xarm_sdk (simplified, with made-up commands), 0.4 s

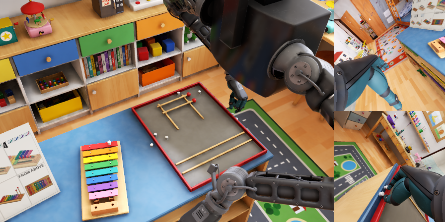R -138 -164 43, 30 7 -95, -14 99 3, 8, tips 15 30 124, 15 62 125, 6 43 74, -10 40 66. L 429 319 239, 0 0 -100, -100 0 0, 96, tips 15 12 123, 21 -106 124, 4 -106 125, -13 -107 122. Camera 716 664 1171, -36 -61 -71, -86 50 1
right.set_servo_cartesian([-138.4, -163.7, 42.5, 178.2, 18.0, -172.7])
right.set_gripper_position(69)
right.move_thumb(15.2, 30.0, 123.8)
right.move_index(15.3, 62.4, 125.2)
right.move_middle(6.0, 43.1, 73.8)
right.move_ring(-10.1, 40.4, 65.8)
left.set_servo_cartesian([428.8, 318.7, 238.9, 179.9, 0.0, -90.0])
left.set_gripper_position(850)
left.move_thumb(15.1, 12.0, 123.1)
left.move_index(21.1, -105.6, 124.2)
left.move_middle(4.0, -106.2, 125.3)
left.move_ring(-12.5, -106.9, 121.5)

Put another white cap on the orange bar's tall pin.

right.set_servo_cartesian([-138.9, -162.7, 32.8, 178.2, 17.9, -172.7])
right.set_gripper_position(70)
right.move_thumb(15.2, 30.2, 124.2)
right.move_index(15.7, 63.9, 125.4)
right.move_middle(6.0, 43.2, 74.3)
right.move_ring(-10.1, 40.2, 66.0)
left.set_servo_cartesian([429.0, 318.5, 238.9, 179.9, 0.0, -90.0])
